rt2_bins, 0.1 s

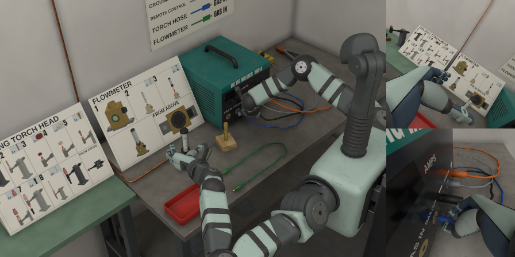R 622 -269 61, 73 1 -68, -28 -91 -31, 2, tips 10 30 103, 13 50 105, 6 38 53, -8 36 47. L 490 203 296, 51 -83 -23, -83 -54 13, 81, tips 13 10 103, 18 -89 104, 3 -89 105, -11 -90 102. Base. Camera -298 1012 1322, 52 -56 -65, -76 -65 -6

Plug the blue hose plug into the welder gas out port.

0 128 129 128 128 128 127 255 128 128 128 128 128 128 128 128 128 128 128 128 128 128 128 128 128 128 0 128 128 128 128 128 128 128 128 128 128 128 128 128 128 128
